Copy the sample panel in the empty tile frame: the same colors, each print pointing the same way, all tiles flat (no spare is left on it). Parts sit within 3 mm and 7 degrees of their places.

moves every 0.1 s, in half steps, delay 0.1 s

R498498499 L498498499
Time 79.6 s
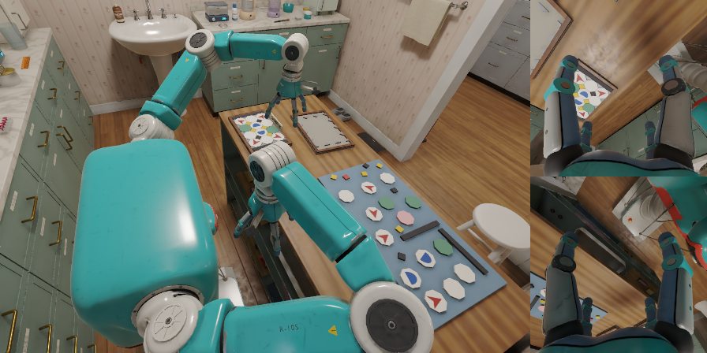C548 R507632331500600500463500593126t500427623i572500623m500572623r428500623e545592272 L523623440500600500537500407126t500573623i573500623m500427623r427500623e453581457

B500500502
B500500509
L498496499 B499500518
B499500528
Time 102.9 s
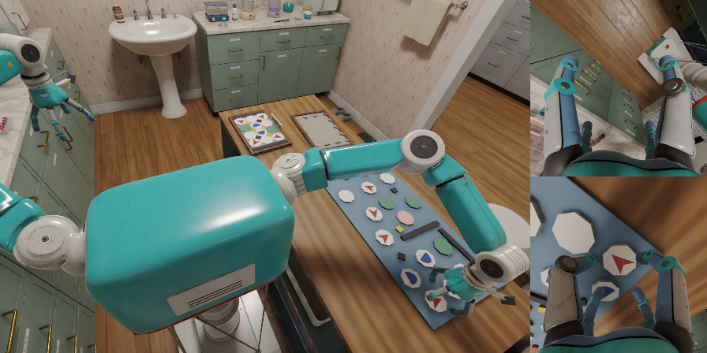C548 R633675307500600501403501475065t500460623i539500623m500539623r461500623e599598367 L352623409500600500591500541126t500573623i573500623m500427623r427500623e338581338

R506506495
R506506493
R506506493
R503506497
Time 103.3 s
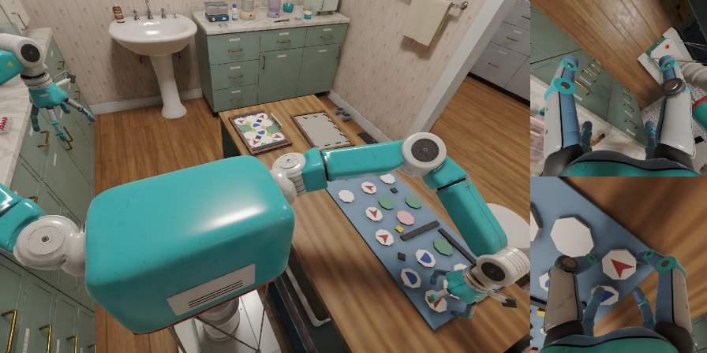C548 R634677306500600501403501475065t500460623i539500623m500539623r461500623e599599365 L352623409500600500591500541126t500573623i573500623m500427623r427500623e338581338

R501506498498500499500
R500508500
R500508500
R500508500
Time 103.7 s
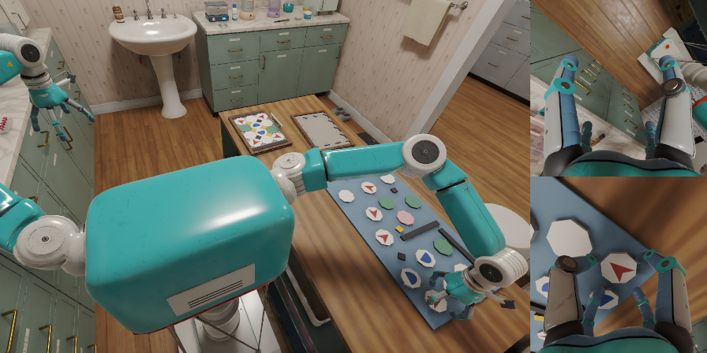C548 R634679306501600500403501475065t500460623i539500623m500539623r461500623e599599364 L352623409500600500591500541126t500573623i573500623m500427623r427500623e338581338

R500506500
R500506500
R501508498
R501508498
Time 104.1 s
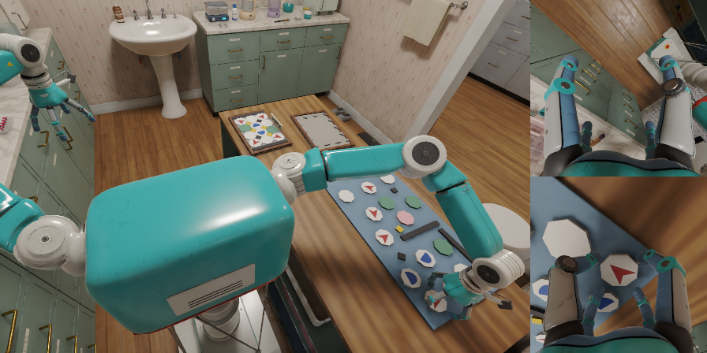C548 R634681306501600500403500475065t500460623i539500623m500539623r461500623e599600364 L352623409500600500591500541126t500573623i573500623m500427623r427500623e338581338

R500506500
R500506500
R500508500
R500508500
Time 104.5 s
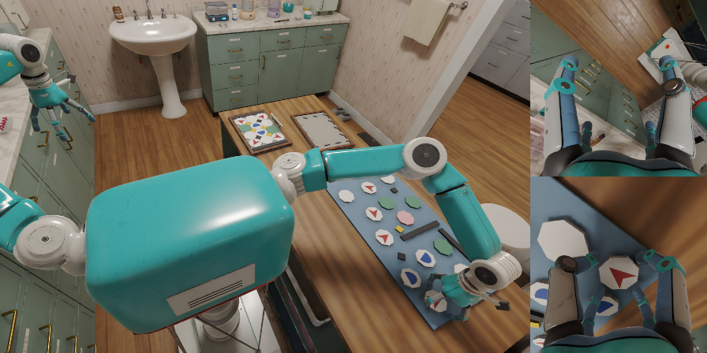C548 R634683306501600500403500475065t500460623i539500623m500539623r461500623e599600363 L352623409500600500591500541126t500573623i573500623m500427623r427500623e337581338

R502508501
R500506500
R501506498
R501508498
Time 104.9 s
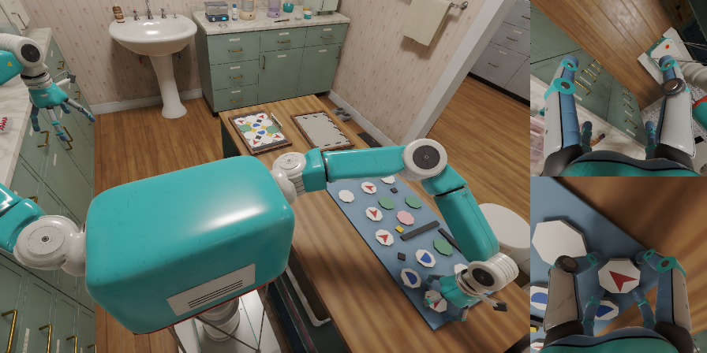C548 R634685306501600500403500475065t500460623i539500623m500539623r461500623e599601363 L352623409500600500591500541126t500573623i573500623m500427623r427500623e338581338

R500508500
R500498500
hold
hold
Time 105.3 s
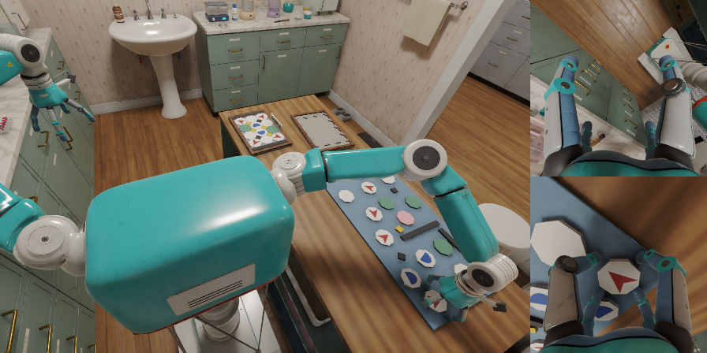C548 R634685306501600500403500475065t500460623i540500623m500539623r460500623e599601362 L352623409500600500591500541126t500573623i573500623m500427623r427500623e337581338

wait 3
R500492500499500502500
R500486500
hold
R501498498t500504500i496500500m500496500r504500500
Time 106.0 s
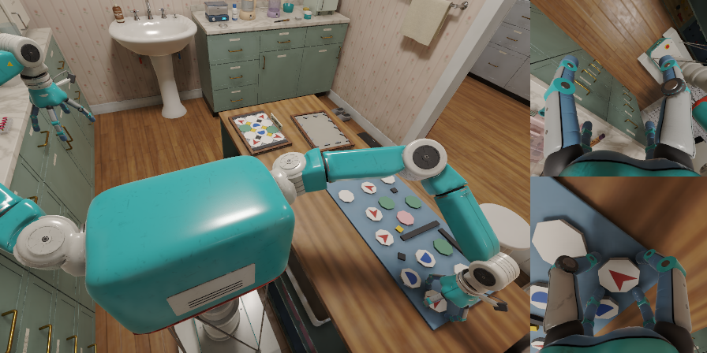C548 R634684306500600500403500475065t500460623i540500623m500539623r460500623e599601363 L352623409500600500591500541126t500573623i573500623m500427623r427500623e338581338

Rt500512500i488500500m500488500r512500500
R500500500t500512500i488500500r512500500
Rt500511500i488500500m500488500r509500500
Rt500503498i493500497m500493498r507500497
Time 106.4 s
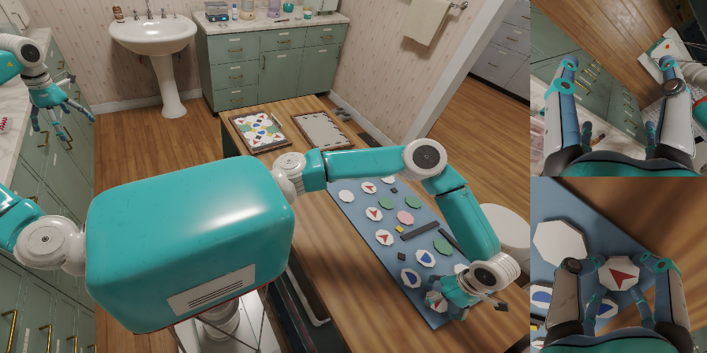C548 R634684306500600500403500475051t500468624i533500624m500533623r467500624e599601363 L352623409500600500591500541126t500573623i573500623m500427623r427500623e338581338

Rr507500497
R502504501t500508497i489500496m500489496r513500496
Ri488500497m500487497r513500497
Rt500508498i486500496m500486496r515500496
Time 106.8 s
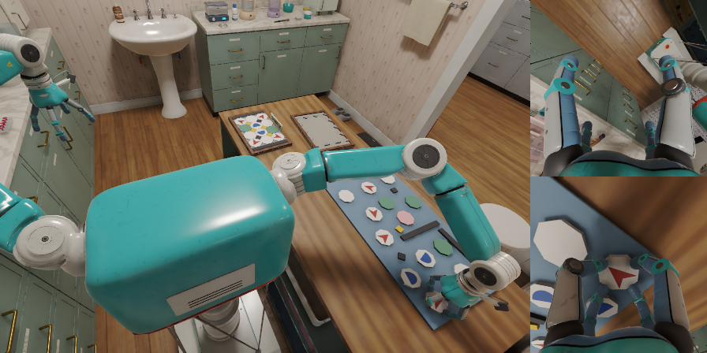C548 R634684306500600500403500475044t500473622i529500622m500530623r470500622e599601363 L352623409500600500591500541126t500573623i573500623m500427623r427500623e338581338

Rt500509498i485500496m500485496r516500496
Rt500510497i484500494m500483494r517500494
R502502501i482500494m500482494r519500494
R500492500t500511496i481500493m500481493r520500493
R499480504500502500500t500512495i480500492m500479492r521500492
R494464519500510500500t500513495i478500491m500478491r522500491
R486456540500520500500t500514494i477500490m500477490r524500490
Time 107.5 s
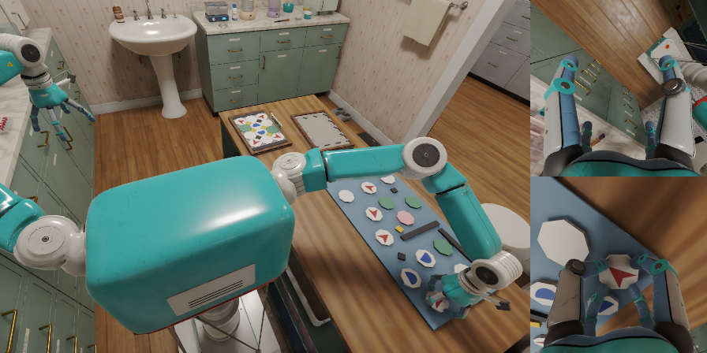C548 R634682306500600500403500475043t500473623i529500623m500530623r470500623e599600364 L352623408500600500591500541126t500573623i573500623m500427623r427500623e338581338

R477456564500530500500t500515494i476500490m500476490r525500490
R470462581500534500500t500516493i475500489m500474489r526500489
R467472592500534500500t500517493i473500488m500473488r527500488
R465484598500536500500t500518492i472500487m500472487r529500487
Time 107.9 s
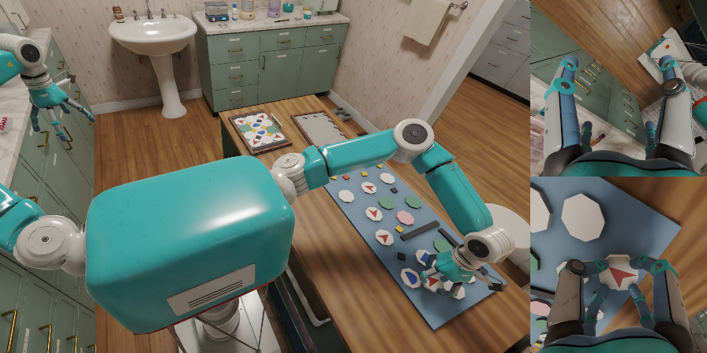C548 R630673319500600500400500495043t500473623i529500623m500530623r470500623e597599382 L352623409500600500591500541126t500573623i573500623m500427623r427500623e337581338

R465492598502536501500i471500486m500471486r530500486
R465496598502534501500t500519491i470500485m500470485r531500485
R465498598499534502500t500520490i469500484m500468484r532500484e449538595
R464498600499536502500t500521490i468500483m500467483r533500483e442540589
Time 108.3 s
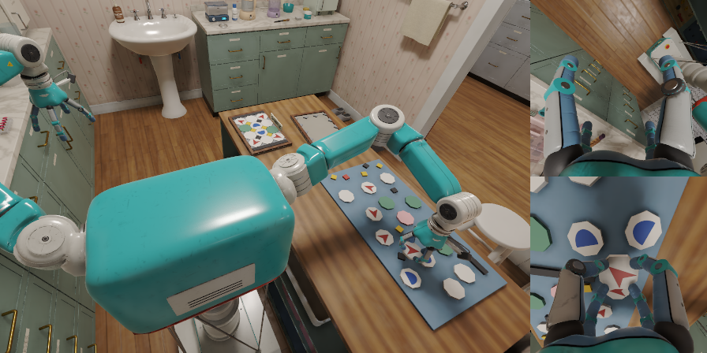C548 R622671341500600500403500522043t500473623i529500623m500530623r470500623e589605406 L352623409500600500591500541126t500573623i573500623m500427623r427500623e337581338

R465498598502536501500t500522489i467500482m500466482r534500482
R465498598502534501500
R465498598500534500500
R465498598500536500500
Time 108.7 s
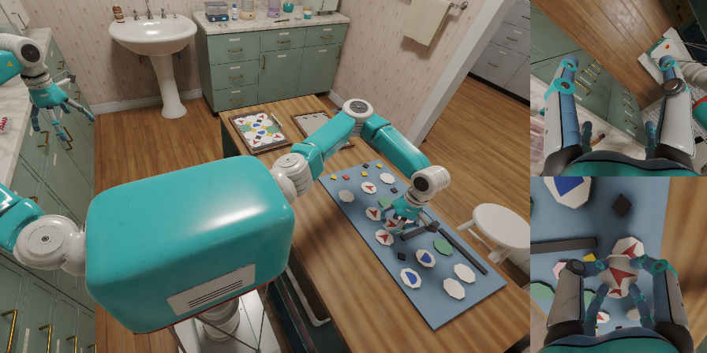C548 R614671364500600500412500548043t500473623i529500623m500530623r470500623e575613425 L352623409500600500591500541126t500573623i573500623m500427623r427500623e337581338

R465498598502536501500
R465498598502534501500
R465496598500534500500e410518538
R465496598500536500500
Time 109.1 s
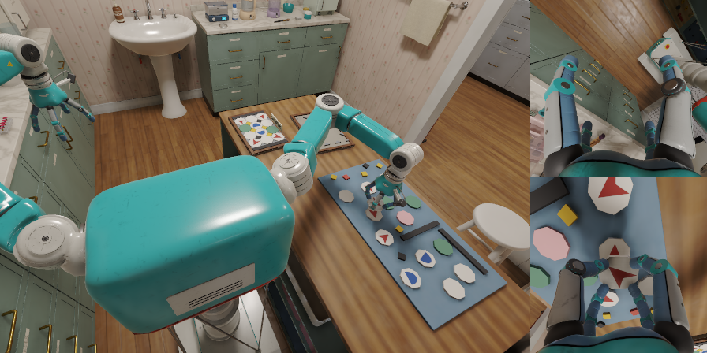C548 R607671386500600500428500569043t500473623i529500623m500530623r470500623e555617437 L352623409500600500591500541126t500573623i573500623m500427623r427500623e337581338

R465498598500536500500
R465498596502536501500
R467496599502536501500
R467496599500536500500
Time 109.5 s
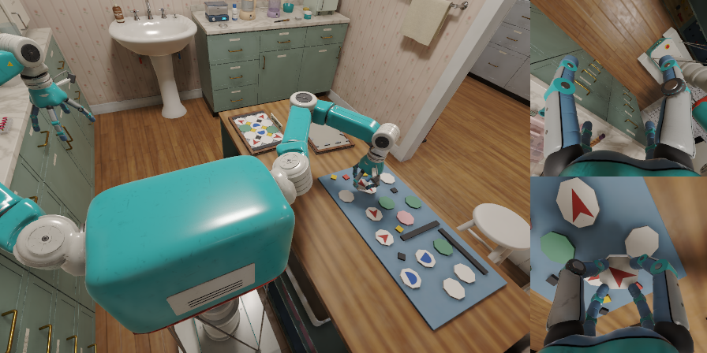C548 R599671408500600500449500586043t500473623i529500623m500530623r470500623e535619443 L352623409500600500591500541126t500573623i573500623m500427623r427500623e337581338

R465498598500536500500
R465498596502536501500
R465496596502536501500
R465496598500536500500
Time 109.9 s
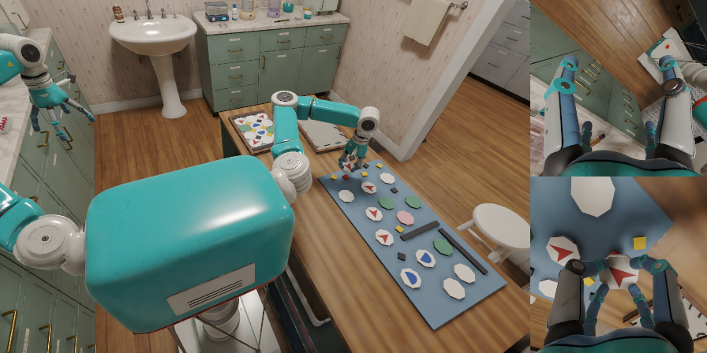C548 R591671431500600500474500596043t500473623i529500623m500530623r470500623e520620444 L352623409500600500591500541126t500573623i573500623m500427623r427500623e337581338

R465496598500536500500
R467496599502536501500
R467498597502536501500
R465500596500536500500
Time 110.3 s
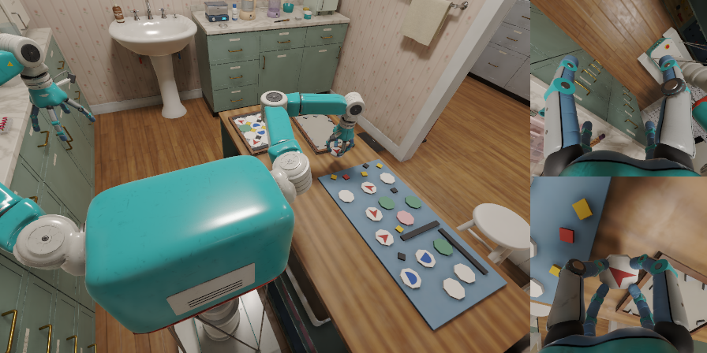C548 R584670453500600500500500600043t500473623i529500623m500530623r470500623e512620443 L352623409500600500591500541126t500573623i573500623m500427623r427500623e337581338

R467510590500536500500
R471522583502536501500
R476526566502532501500
R484522547502528501500
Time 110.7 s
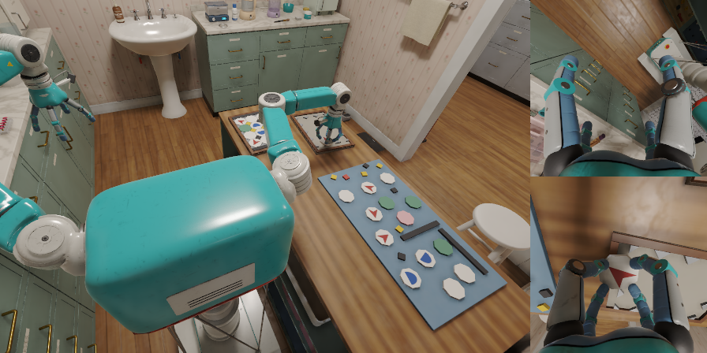C548 R576673473500600499527501596043t500473623i529500623m500530623r470500623e511622443 L352623409500600500591500541126t500573623i573500623m500427623r427500623e337581338

R492512529501522498500
R496506513500512500500
R498502506502504501500
R500498500
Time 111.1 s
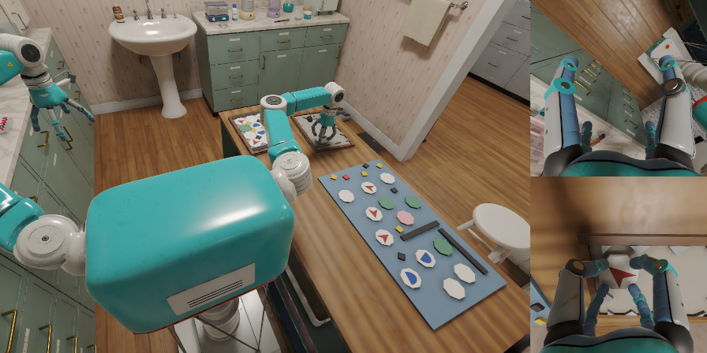C548 R574677481500600499542501591043t500473623i529500623m500530623r470500623e512624443 L352623409500600500591500541126t500573623i573500623m500427623r427500623e337581338

hold
hold
hold
hold
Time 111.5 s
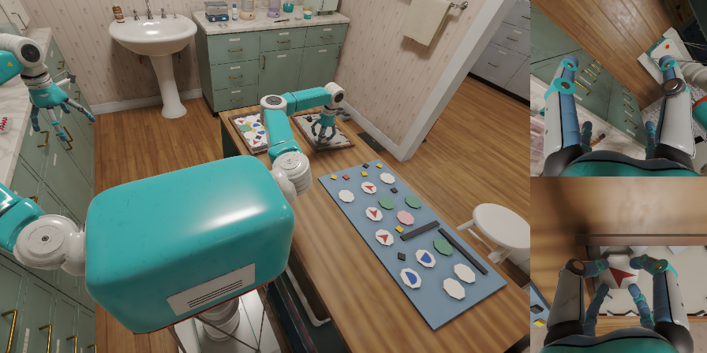C548 R574677481500600500543500591043t500473623i529500623m500530623r470500623e512624443 L352623409500600500591500541126t500573623i573500623m500427623r427500623e337581338

hold
R501500498
R499504498
R496506499
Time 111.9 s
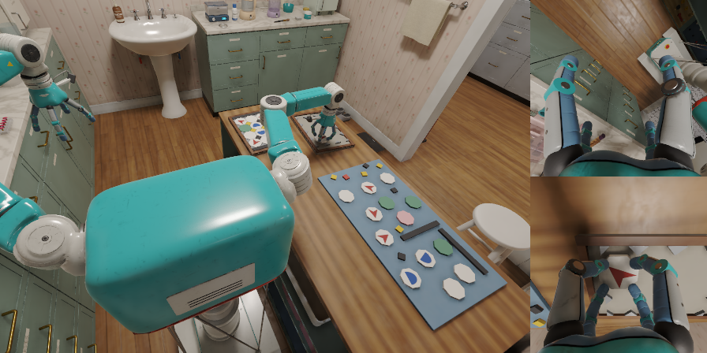C548 R574677481500600500542500591043t500473623i529500623m500530623r470500623e512624443 L352623409500600500591500541126t500573623i573500623m500427623r427500623e338581338

R494506498
R495506496
R497506497
R501506498
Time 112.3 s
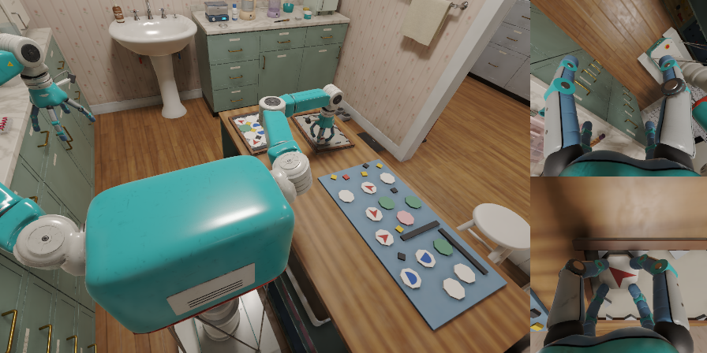C548 R572680481500600500542500591043t500473623i529500623m500530623r470500623e510625443 L352623409500600500591500541126t500573623i573500623m500427623r427500623e338581338

R502508499
R501508498
R499506498
R499502498
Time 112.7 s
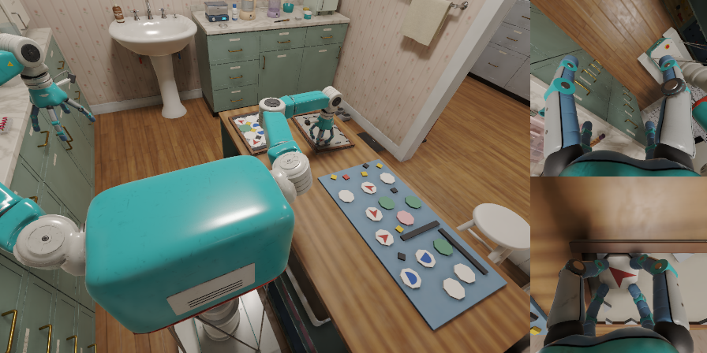C548 R572682481500600500542500591043t500473623i529500623m500530623r470500623e510627443 L352623409500600500591500541126t500573623i573500623m500427623r427500623e338581338

R501500496
hold
hold
hold
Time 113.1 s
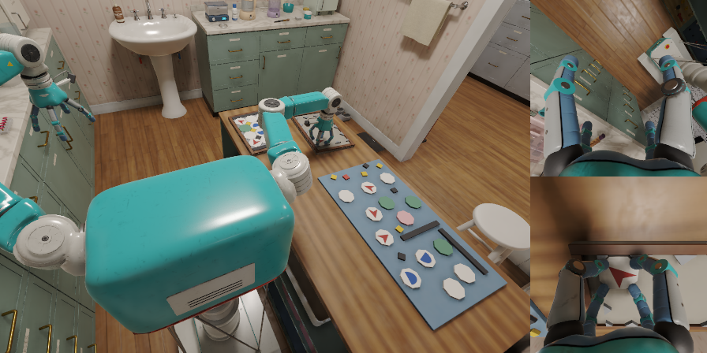C548 R572683481500600500542500591043t500473623i529500623m500530623r470500623e510627443 L352623409500600500591500541126t500573623i573500623m500427623r427500623e338581338

Rt500519491i470500485m500470485r531500485
Rt500508497i484500494m500483494r517500494
Rt500497500i500500499m500499499r501500499
Rt500493501i505500500m500504500r496500500
Rt500492501
Ri505500500m500505500r495500500
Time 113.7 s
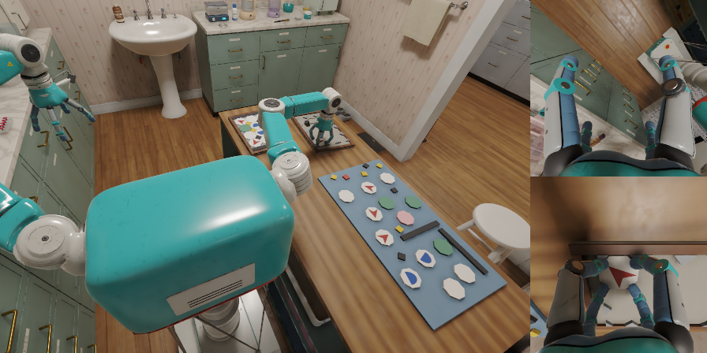C548 R572683481500600500542500591045t500471623i530500623m500530623r470500623e510627443 L352623409500600500591500541126t500573623i573500623m500427623r427500623e338581338

Rt500498500i502500500m500503500r498500500
Rm500501500
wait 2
R500486500
R503472497
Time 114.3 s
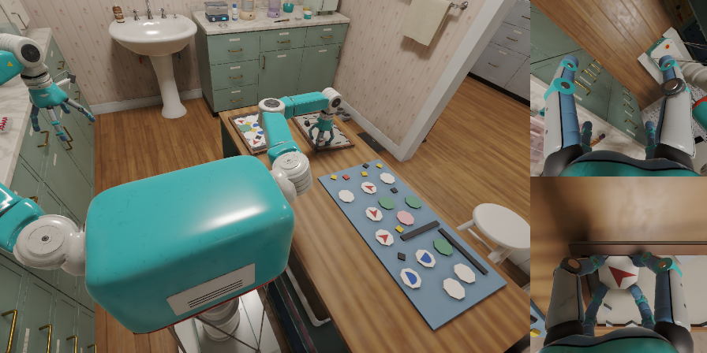C548 R572683481500600500542500591054t500466623i534500623m500534623r466500623e510627443 L352623409500600500591500541126t500573623i573500623m500427623r427500623e338581338

R512460481
R523458463t500505500i496500500m500496500r504500500
R538464442m500495500r505500500
R549474427500498500500t500505500i496500500m500495500
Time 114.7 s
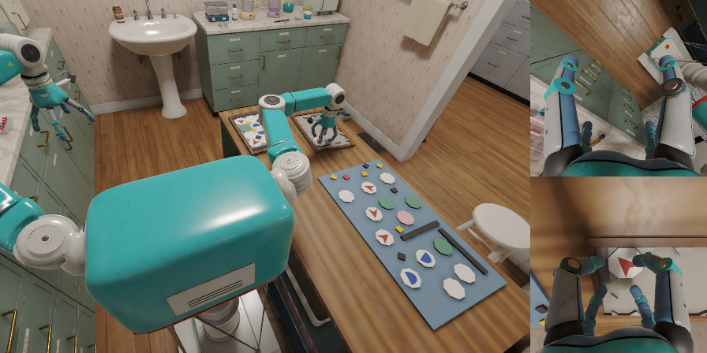C548 R575676477500600500542500591053t500467623i533500623m500534623r466500623e510623443 L352623409500600500591500541126t500573623i573500623m500427623r427500623e338581338

R556486416t500502499m500497499
R560494411t500509497i488500496m500488496r512500496
R560498411498498499500t500503499i497500499m500497499r503500499
R561498412t500507498i491500497m500491497r509500497
